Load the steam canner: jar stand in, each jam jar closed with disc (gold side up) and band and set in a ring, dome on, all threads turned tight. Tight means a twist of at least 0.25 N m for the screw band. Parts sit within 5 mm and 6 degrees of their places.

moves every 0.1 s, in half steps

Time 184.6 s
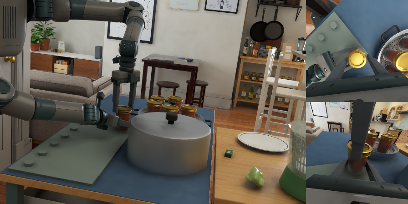C515 R480627622548534581586500449064e382581518 L478613618500600500558500581082e473510696

L496498500500350500500
L497498498500350500500e500510500
L497498498500350500500
L498498499502350501500
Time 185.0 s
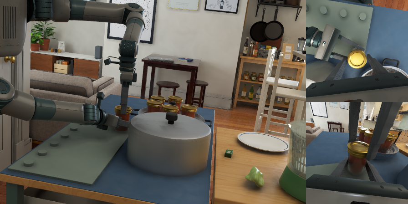C515 R480627622548534581586500449064e382581518 L478613618500600500490500599082e472512697

L497498501502348501500e501506498
L497498501500348500500
L496498500501350498500
L496498500501350498500e501508498
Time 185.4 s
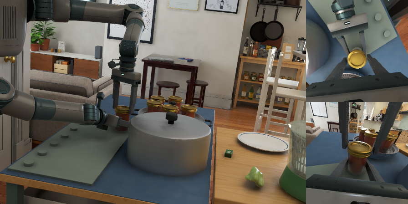C515 R480627622548534581586500449064e382581518 L478613619500600500414500550082e472513697

L497498498500374500500
L498498499500418500500
hold
hold
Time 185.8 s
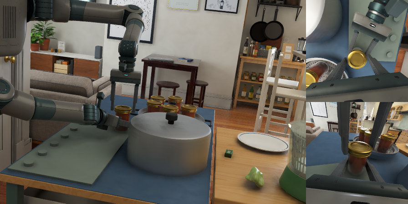C515 R480627622548534581586500449064e381581518 L478613618500600500400500499082e472514698

hold
hold
L496496500500500500486
hold
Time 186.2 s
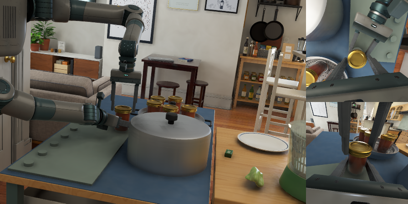C515 R480627622548534581586500449064e381581518 L478613618500600500400500496073e472514698

hold
hold
L498498499500524500500
L498498499500568500500
L498498499500610500500e500494491
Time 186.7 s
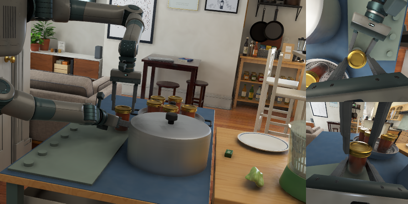C515 R480627622548534581586500449064e382581518 L478613618500600500400500508073e472514698

L498498499500636500500
L498498499500646500500
L498498499500650500500e503492490
L496498500498652499500
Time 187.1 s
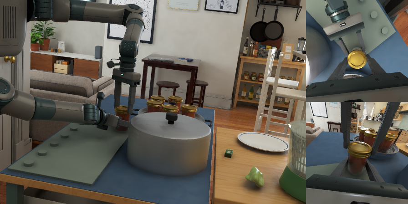C515 R480627622548534581586501449064e382581518 L478613618499600500434499575073e472513697

L496498500498652499500e502488492
L496498500498652499500
L498498499500650500500
L498498499500650500500e503490495
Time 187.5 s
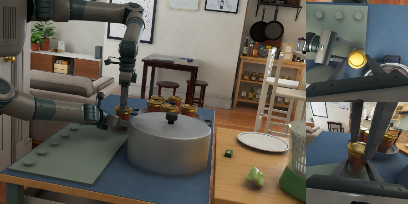C515 R480627622548534581586500449064e382581518 L478613618500600500501500600073e473511696

L498498499498650499500
L498498499498650499500
L498498499498650499500e502490492
L496498500500628500500
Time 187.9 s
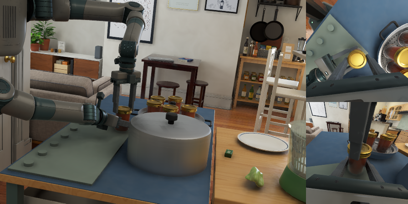C515 R480627622549534580585500448063e381581518 L478613618500600500579500561074e473510696

L496498500500588500500
hold
hold
hold
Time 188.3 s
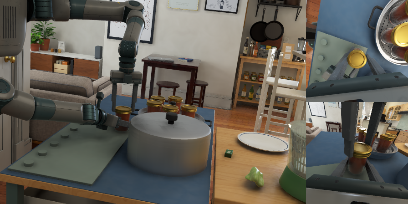C515 R480627622549534580585500447063e382580518 L478613619500600500596500529073e473509695

hold
R496496500500496500522 L497498498500504500490
hold
R496496500500496500500
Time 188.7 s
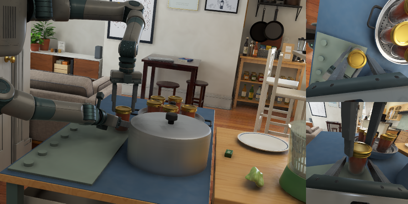C515 R480628622549534580585500448085e382581518 L478613618500600500596500527073e473509695

hold
hold
L496494500
L496490500
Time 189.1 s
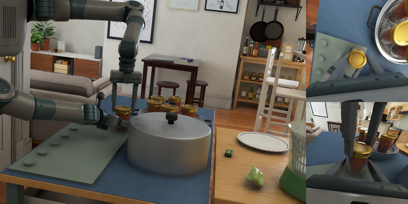C515 R480627622548534581586500449085e382581518 L478613618500600500596500527073e473509695

L496476500500498500500
L498456499500492500500
L498426499500482500500
L502400501500470500500
